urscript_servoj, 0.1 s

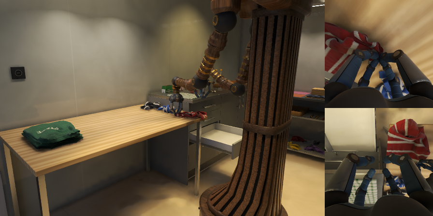R joints -21 10 34 112 -5 -115 -59, 585 -322 959, 9 0 -100, 72 69 6, 40, tips 0 -30 179, 30 0 179, 0 30 179, -30 0 179. L joints -29 32 1 59 -1 -90 -62, 687 -81 825, 0 0 -100, 0 100 0, 5, tips 0 11 176, 14 -1 175, 0 -13 176, -10 3 175. Torso joints 530. Base. Camera -572 1440 1319, 67 -71 -22, -73 -68 0
servoj([-0.3626, 0.1679, 0.5852, 1.9564, -0.0820, -2.0069, -1.0257]) # right
rq_move(203) # right
set_thumb([0.000, -0.030, 0.179]) # right
set_index([0.030, 0.000, 0.179]) # right
set_middle([0.000, 0.030, 0.179]) # right
set_ring([-0.030, 0.000, 0.179]) # right
servoj([-0.5029, 0.5523, 0.0239, 1.0263, -0.0146, -1.5766, -1.0851]) # left
rq_move(249) # left
set_thumb([0.000, 0.011, 0.176]) # left
set_index([0.014, -0.001, 0.175]) # left
set_middle([0.000, -0.013, 0.176]) # left
set_ring([-0.010, 0.003, 0.175]) # left
set_torso([0.530])
set_base([0.000, 0.000, 0.0000])

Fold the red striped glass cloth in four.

set_thumb([0.000, -0.029, 0.178]) # right
set_index([0.029, 0.000, 0.178]) # right
set_middle([0.000, 0.029, 0.178]) # right
set_ring([-0.030, 0.000, 0.180]) # right
servoj([-0.5002, 0.5499, 0.0261, 1.0455, -0.0161, -1.5948, -1.0776]) # left
rq_move(255) # left
set_thumb([0.000, -0.014, 0.157]) # left
set_index([-0.024, 0.000, 0.146]) # left
set_middle([0.000, 0.025, 0.145]) # left
set_ring([0.025, 0.000, 0.146]) # left
set_base([0.000, 0.000, -0.0001])
